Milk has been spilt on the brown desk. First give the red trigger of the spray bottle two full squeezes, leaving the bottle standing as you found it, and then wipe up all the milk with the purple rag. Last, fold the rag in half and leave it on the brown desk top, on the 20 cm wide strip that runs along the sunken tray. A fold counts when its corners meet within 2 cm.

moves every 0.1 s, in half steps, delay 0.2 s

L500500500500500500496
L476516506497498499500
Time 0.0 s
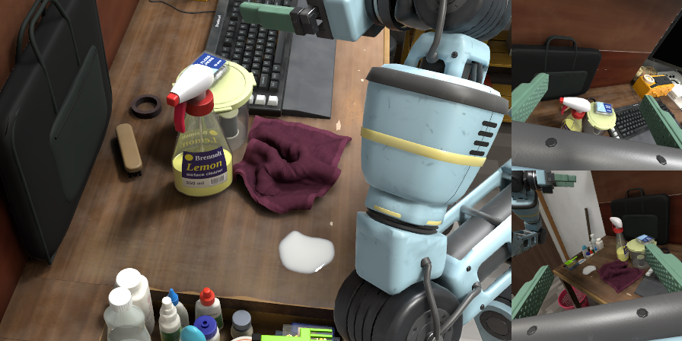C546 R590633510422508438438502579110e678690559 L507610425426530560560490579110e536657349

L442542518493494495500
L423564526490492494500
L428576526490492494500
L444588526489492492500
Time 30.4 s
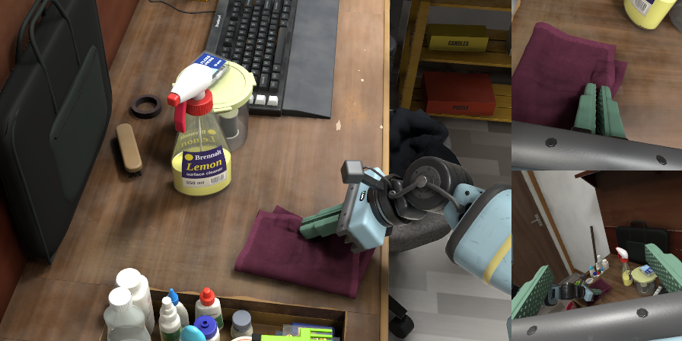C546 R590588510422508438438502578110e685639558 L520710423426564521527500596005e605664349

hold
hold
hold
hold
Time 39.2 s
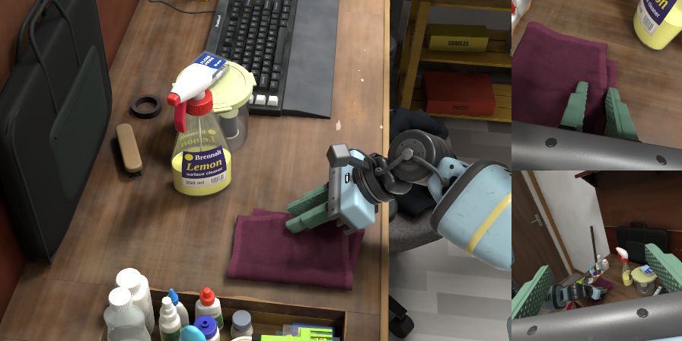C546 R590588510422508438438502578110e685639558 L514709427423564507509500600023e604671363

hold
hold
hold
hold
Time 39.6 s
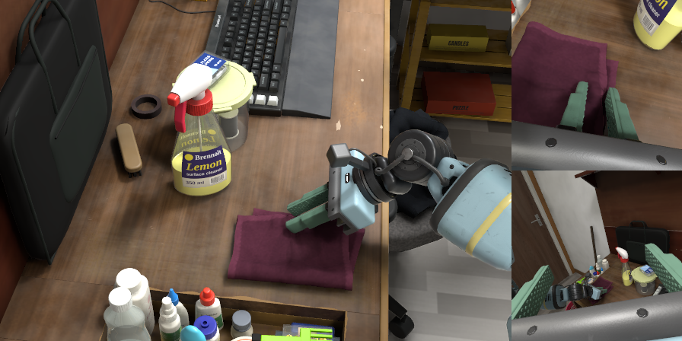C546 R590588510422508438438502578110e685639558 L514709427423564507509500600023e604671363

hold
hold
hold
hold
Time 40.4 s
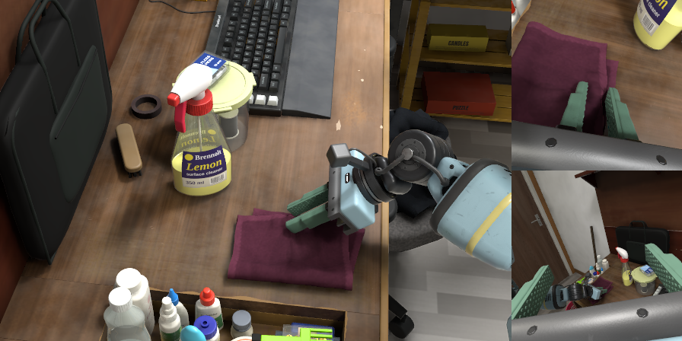C546 R590588510422508438438502578110e685639558 L514709427423564507509500600023e604671363

hold
hold
hold
hold
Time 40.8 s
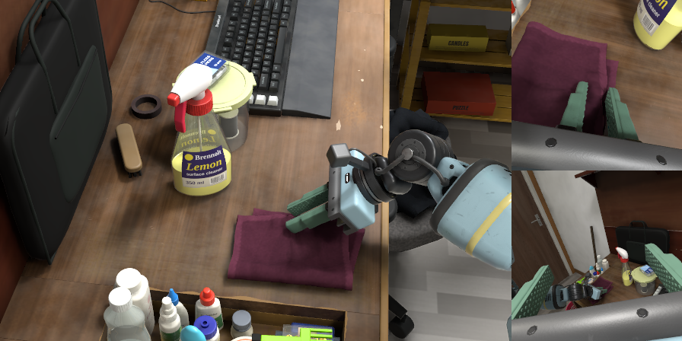C546 R590588510422508438438502578110e685639558 L514709427423564507509500600023e604671363

hold
hold
L500500500500500500490
L499500498500500500490
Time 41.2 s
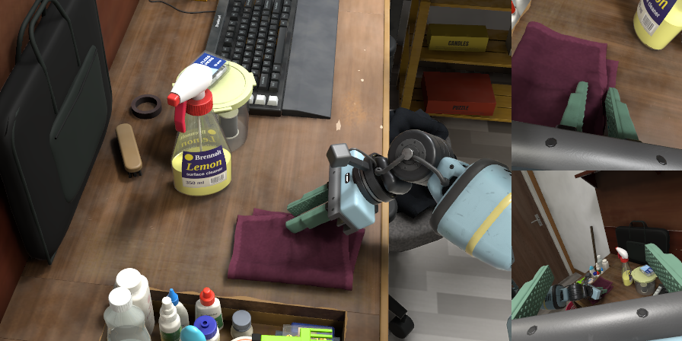C546 R590588510422508438438502578110e685639558 L514709427423564507509500600023e604671363

L500500496500500500493
L499500494500500500493
hold
L498500496
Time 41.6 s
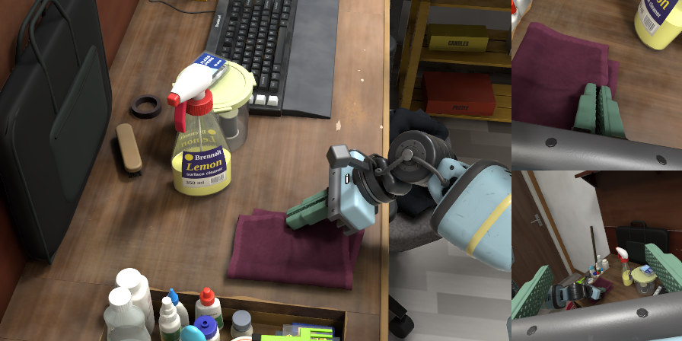C546 R590588510422508438438502578110e685639558 L514709427423564507509501600004e604671362

L498500496
L498498496
hold
hold
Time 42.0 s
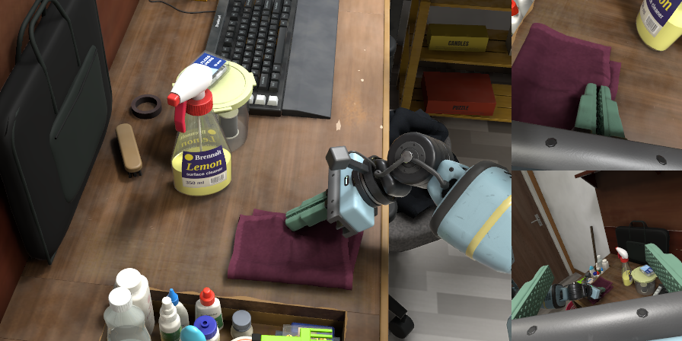C546 R590588510422508438438502578110e685639558 L514709426423564507509500600004e604670362

hold
L500486488500504500500
L499470478500508500500
L501464472500508500500
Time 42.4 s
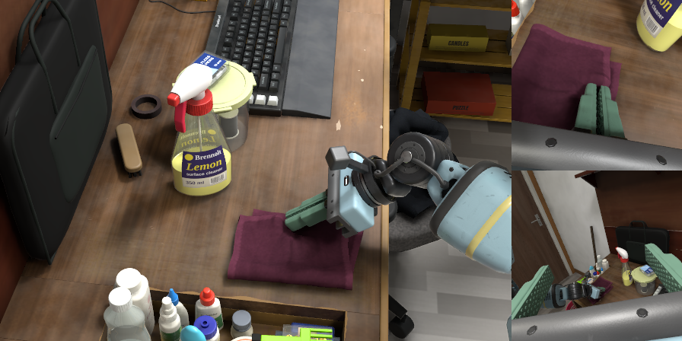C546 R590588510422508438438502578110e685639558 L514708426424564507509500600004e604670361

L504466475500510500500
L515470478500514500500
L524474482500516500500e509468450
L518484488500510500500e509480470
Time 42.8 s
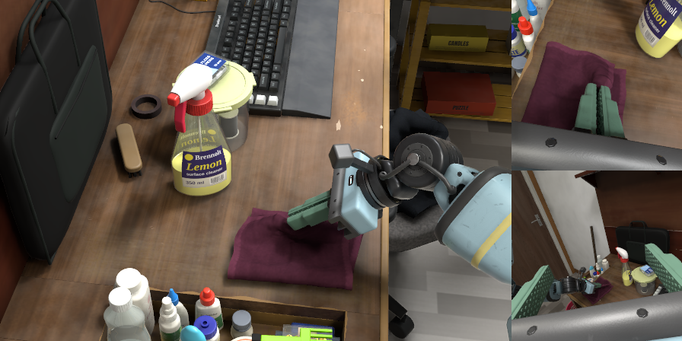C546 R590588510422508438438502578110e685639558 L515701420424564513517500599004e603666352

L507496496500504500500e504494491
hold
hold
L500500500
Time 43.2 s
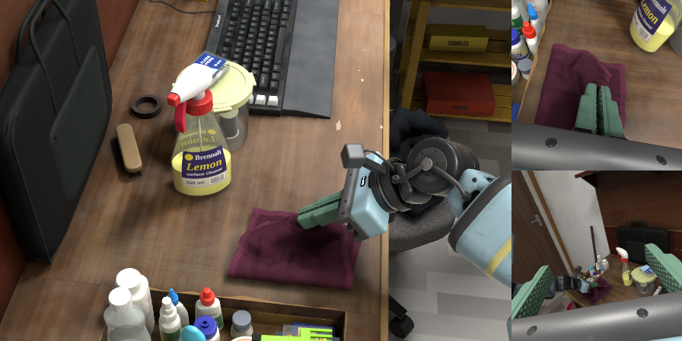C546 R590588510422508438438502578110e685639558 L518698418425564518523500597004e604661345

L501500502
L506498511500504500500
L511496519500506500500
L514496522500506500500
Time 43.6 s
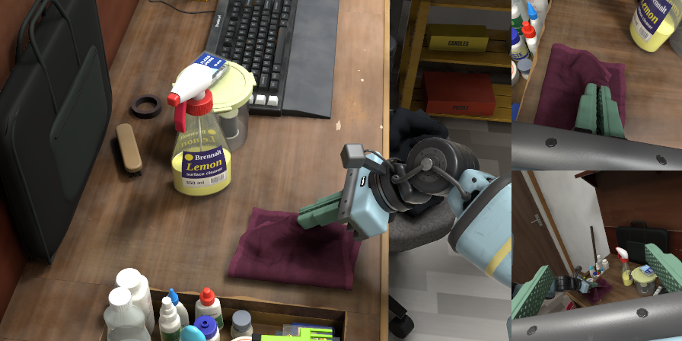C546 R590588510422508438438502578110e685639558 L518698418425564518523500597004e604661345

L514496522500506500500
L508496514
L503498505500502500500
hold
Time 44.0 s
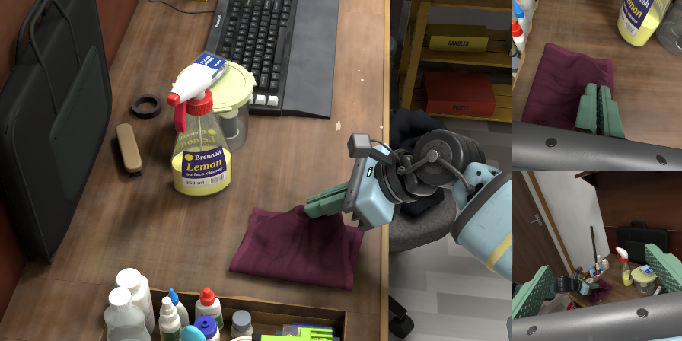C546 R590588510422508438438502578110e685639558 L521697423426564521528500596004e604662346

hold
L492514507500496500500
L486526512500492500500
L488532511500492500500
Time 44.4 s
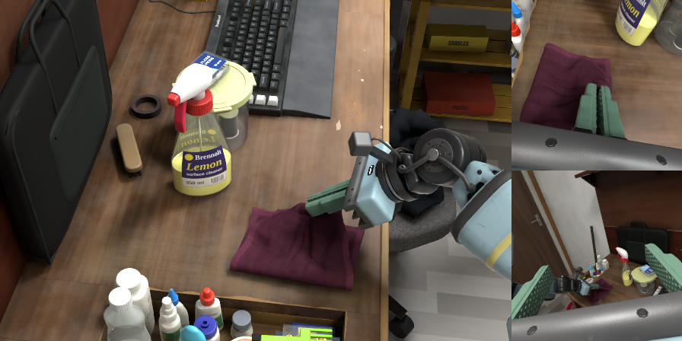C546 R590588510422508438438502578110e685639558 L521698423426564521528500596004e603662346

L495532507
L500534504
L500532504500498500528
L499520503
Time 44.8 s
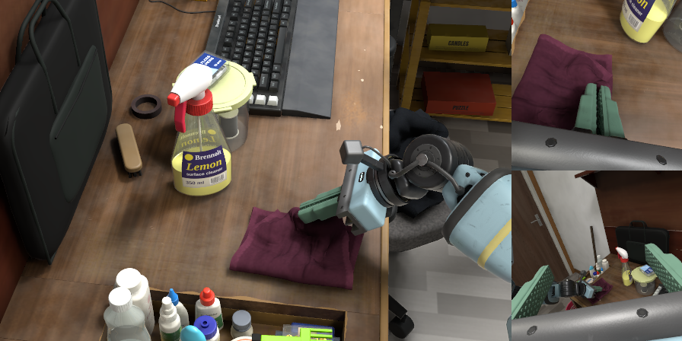C546 R590588510422508438438502578110e685639558 L519705425425564518524501597004e604665351

L499504503
L501498502e504502503
L502492504e504500503
L505466502e500496496
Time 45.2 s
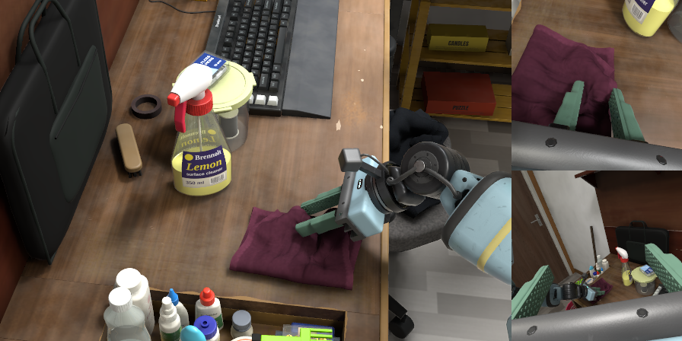C546 R590588510422508438438502578110e685639558 L519708426425564517523501597032e604667353

L513440499501502502540e501492486
L529428486502504508540e521482468
L545426473503504514540e547468453
L555428463503504519540e567456447
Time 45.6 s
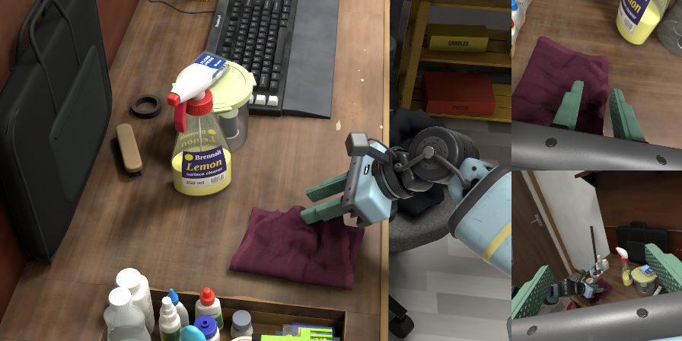C546 R590589510422508438438502578110e685639558 L521699426424563518524500597040e605666352

L555434463504504520528e573452451
L535460476e550468470
L511486492503502505500
L500498500501500502500
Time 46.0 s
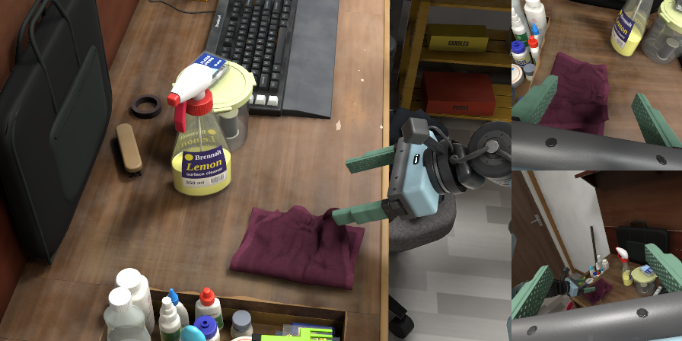C546 R590589510422508438438502578110e685639558 L532684418418553522526501597090e617657342

hold
L500500500
L499506503499500498460
L496530514498496492460
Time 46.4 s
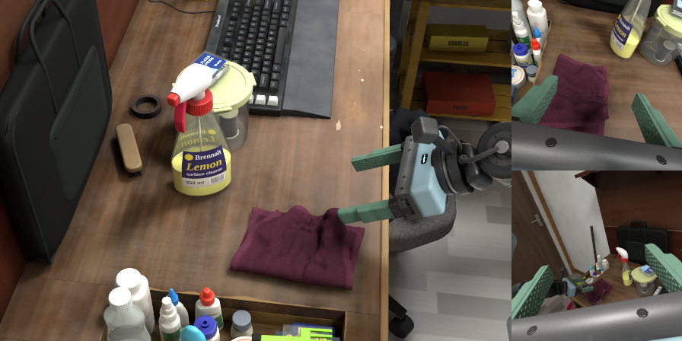C546 R590589510422508438438502578110e685639558 L532684418417551522526500597090e620656341

L493554524496490484460
L491562530497488481463
L492560527498490483500
L493554515498494488500
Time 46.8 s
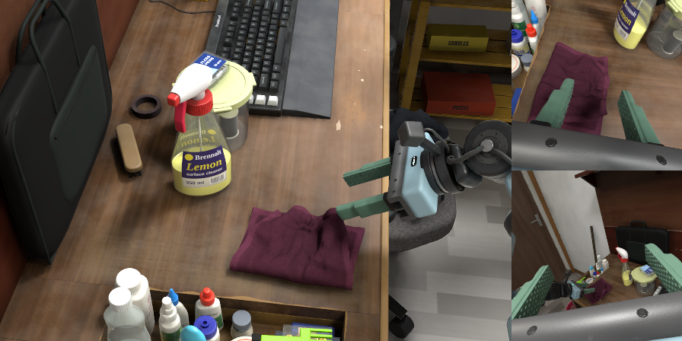C546 R590588510422508438438502578110e685639558 L531691422421558518522500598047e618660345

L493548508
L493544504499498498500e502510517
L492538502e503508514
L496522500e501504506
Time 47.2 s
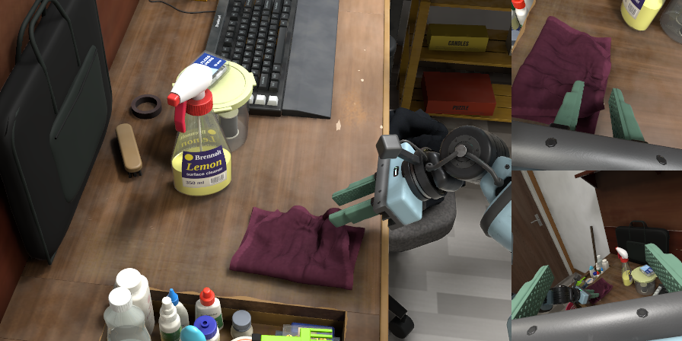C546 R590588510422508438438502578110e685639558 L530703425424564514518500598032e614665353

L497508499e500502500
hold
L500500500500502500490
L500498500
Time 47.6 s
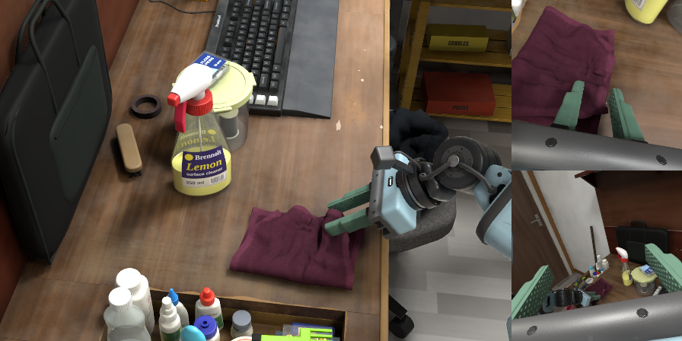C546 R590589510422508438438502578110e685639558 L529707425424564513517500598032e615667355

hold
hold
L500500500500498500490
L499500498
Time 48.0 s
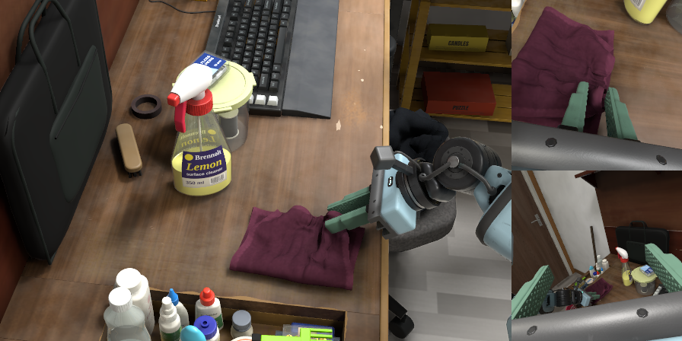C546 R590588510422508438438502578110e685639558 L529707425424564514518500598022e615666354

L499500498500500500494
L500500496500500500494
L500500496
L500498496
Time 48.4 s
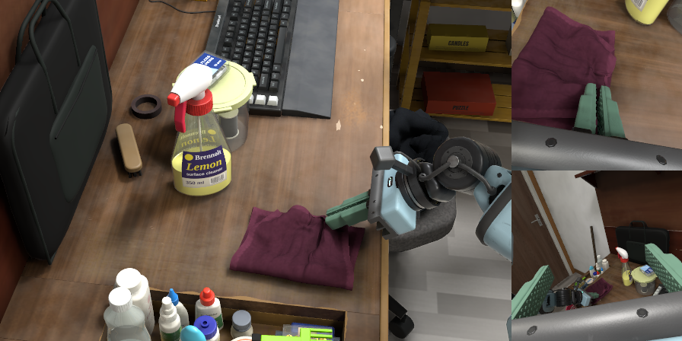C546 R590588510422508438438502578110e685639558 L528707425424564513518500598005e615666354

L500498496
L498500496500500500490
L499500498
hold
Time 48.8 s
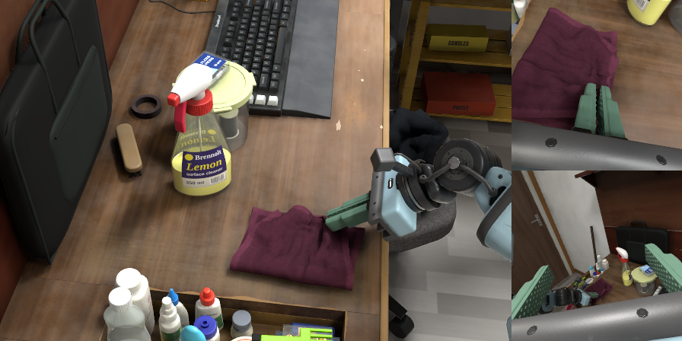C546 R590588510422508438438502578110e685639558 L528707424424564513518500598005e615666354

hold
hold
hold
L501488497500504500500
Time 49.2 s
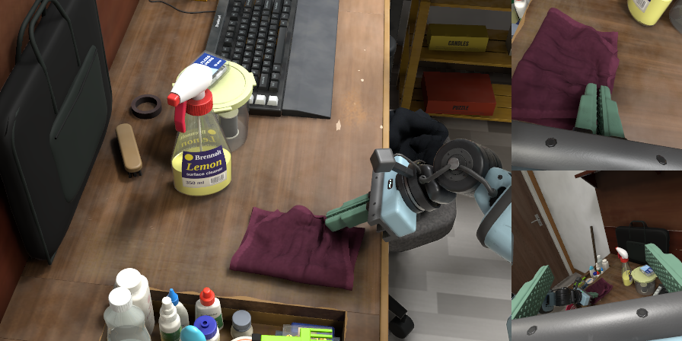C546 R590588510422508438438502578110e685639558 L528707424424564513518500598004e615666353

L500476496500506500500
L499472494500508500500
L501474493500506500500
L500484496499504498500
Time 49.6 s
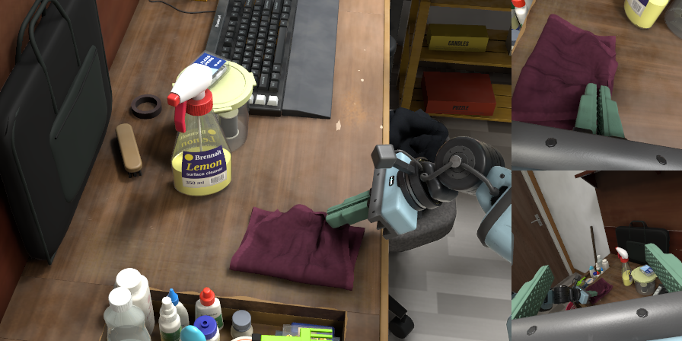C546 R590588510422508438438502578110e685639558 L528703423425564516521500598004e614665351

L499494498
hold
hold
L514506497
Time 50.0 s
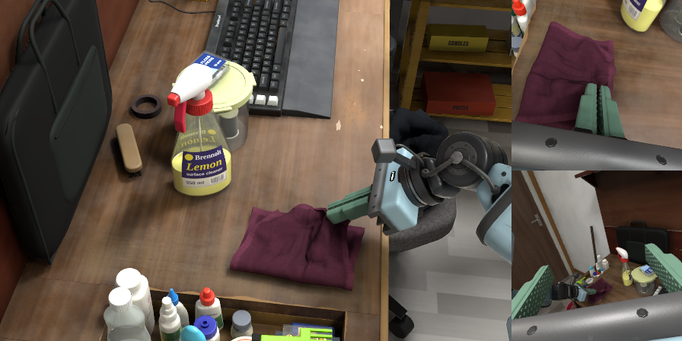C546 R590588510422508438438502578110e685639558 L528701422426565517523501597004e612663348

L526510493
L527514495
L520520498e528498505
L509526504
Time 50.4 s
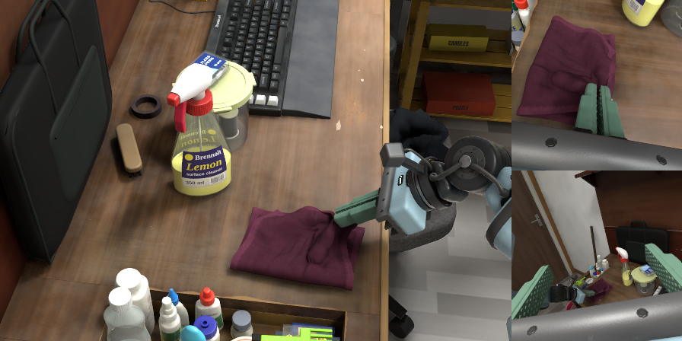C546 R590588510422508438438502578110e685639558 L532702421425564517523501597004e614662347

L504528507500500500528
L501516506
L500504504
L500496504
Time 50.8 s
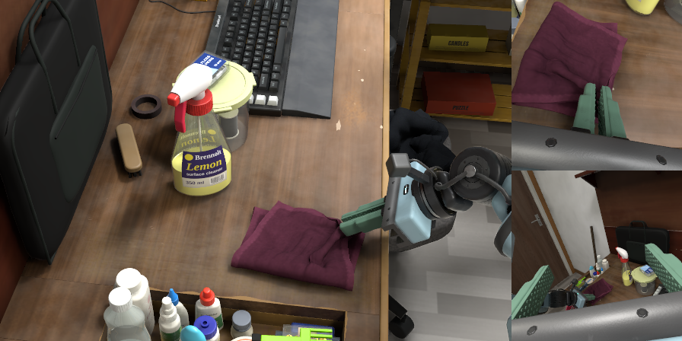C546 R590589510422508438438502578110e685639558 L534707422425564517523501597013e618662349

L499490503
L498464501500502500500
L493438495500506500500
L480430477500516500500
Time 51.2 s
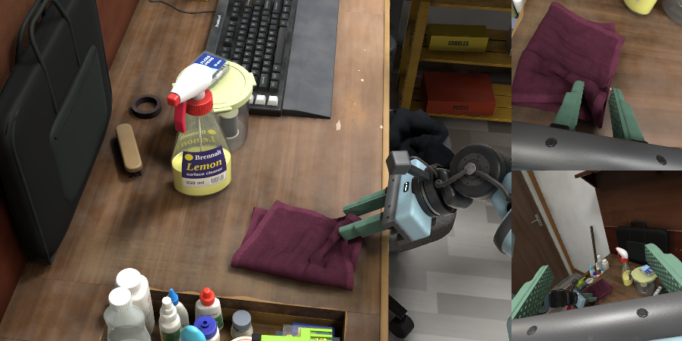C546 R590588510422508438438502578110e685639558 L534705423426564517523500597032e618663349

L471436464500524500500
L478460473500518500500e459450442
Le489482481
L500498500
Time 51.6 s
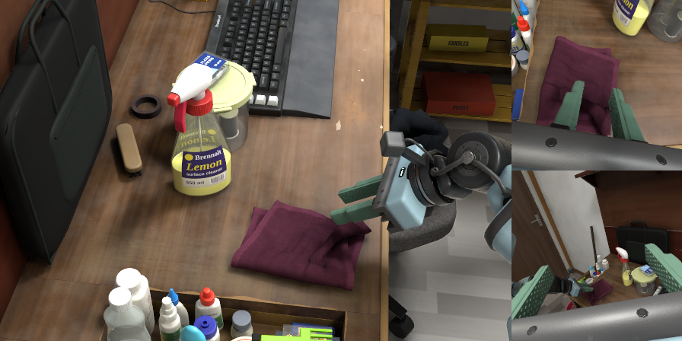C546 R590588510422508438438502578110e685639558 L529691417428564527535501594032e608654337

L501500502500500500500
hold
L496502502
L480510518
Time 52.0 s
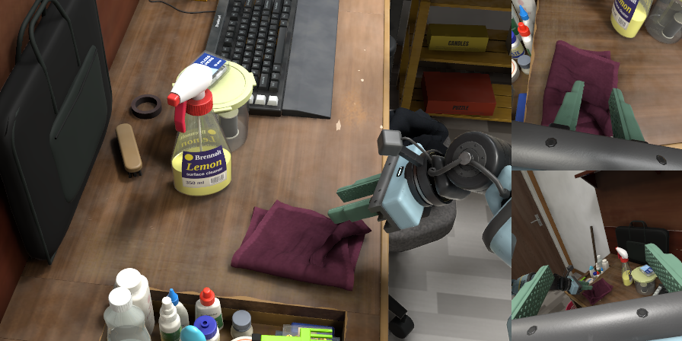C546 R590589510422508438438502578110e685639558 L529691417429564527536500593032e607652335

L462518535
L454522541e460538543
L454522541e461536546
L455520543e461532546
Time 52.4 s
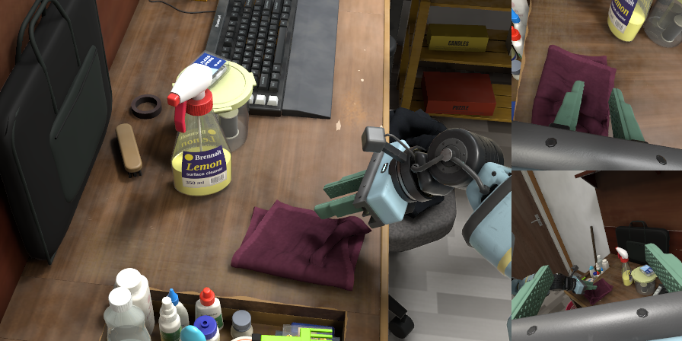C546 R590588510422508438438502578110e685639558 L524694422429564527536501593032e602655338

L455520543
L460524536
L469528526
L481532515
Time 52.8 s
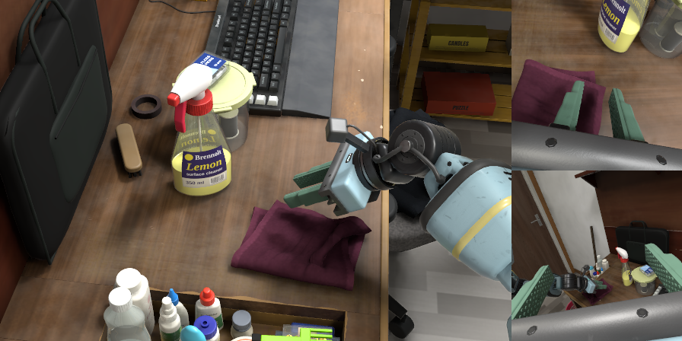C546 R590588510422508438438502578110e685639558 L514698431429564527536501593032e594662348

L488536507
L492538502
L494536501
L497522499
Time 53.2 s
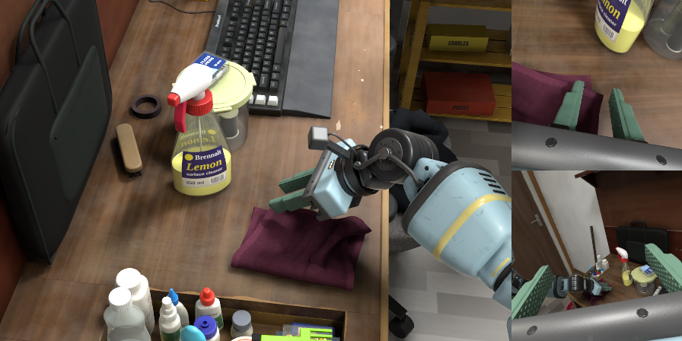C546 R590588510422508438438502578110e685639558 L510706434429564527536501593032e591665354

L499508498
hold
L500500500500500500489
hold
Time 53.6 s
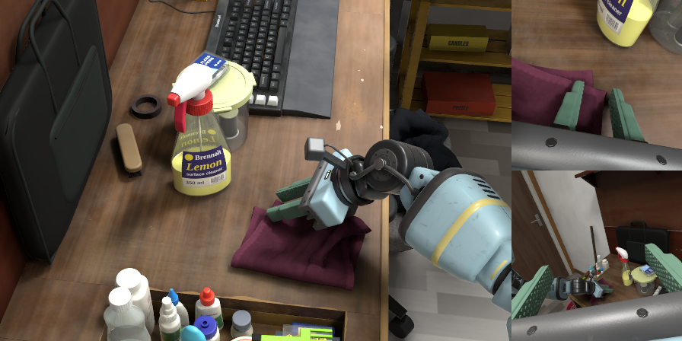C546 R590588510422508438438502578110e685639558 L509710434429564528537501593032e591666355

L500498500
hold
hold
hold
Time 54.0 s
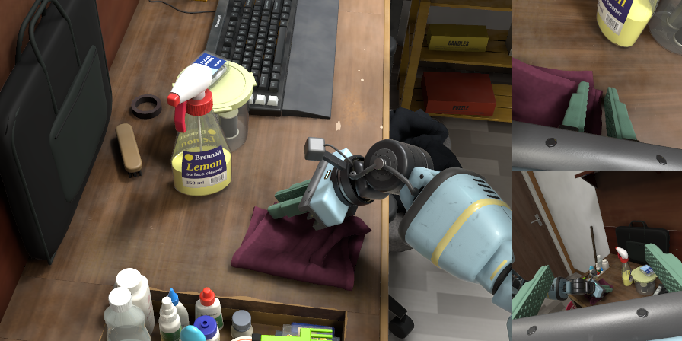C546 R590588510422508438438502578110e685639558 L509709434429564528537501593021e591666355

hold
hold
hold
hold
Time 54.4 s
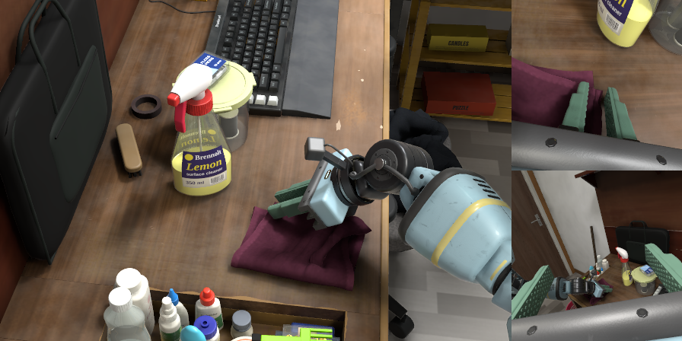C546 R590588510422508438438502578110e685639558 L509709434429564528537501593021e591666355

hold
hold
hold
hold
